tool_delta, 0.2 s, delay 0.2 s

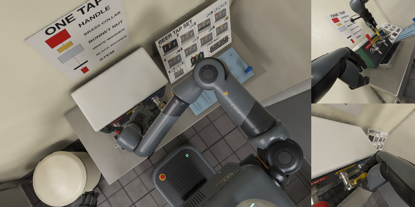R -65 1050 149, -1 100 1, 41 0 91, 14, tips 18 29 123, 24 57 124, 6 63 125, -14 43 56. L -260 1131 -199, 6 84 53, -6 53 -84, 22, tips 17 -27 123, 25 -66 124, 6 -66 125, -14 -66 121. Base. Camera 2107, 0 98 19, 100 0 0

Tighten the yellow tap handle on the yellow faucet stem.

R495499500500499500508t499495500i501505500m500506500r500500501 L501501499500500500501t500501500i500500500m500500500r500500500 B500500500
